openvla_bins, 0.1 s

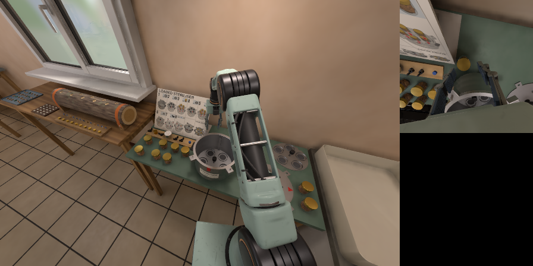R 85 -45 863, 0 70 72, 100 -5 5, 64. Base. Camera 725, 0 -70 -71

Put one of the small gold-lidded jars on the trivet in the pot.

125 138 135 128 120 119 118 128 128 128
